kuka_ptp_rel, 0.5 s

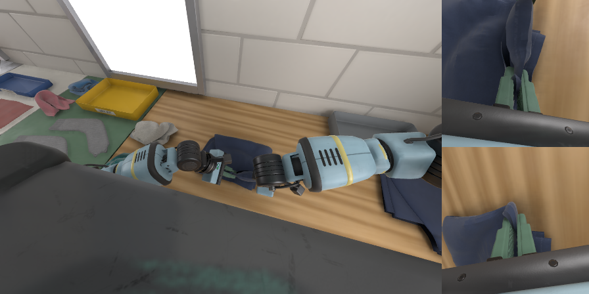R joints 106 19 -117 118 -122 82 20, 395 -91 847, 31 -18 -93, -95 1 -32, 7. L joints 48 37 -57 121 48 -60 -33, 391 38 844, 23 -62 -75, -95 0 -30, 7. Torso joints 462. Base. Head 15 55. Camera 148 19 1368, 55 15 -82, 26 -97 0

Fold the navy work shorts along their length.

R: PTP_REL {A1 -0.12, A2 0.38, A3 0.77, A4 -1.26, A5 2.40, A6 -1.12, A7 -2.42}
R: GRIP(24.8)
L: PTP_REL {A1 1.00, A2 -0.51, A3 -0.20, A4 -0.68, A5 1.35, A6 -1.89, A7 0.44}
L: GRIP(46.7)
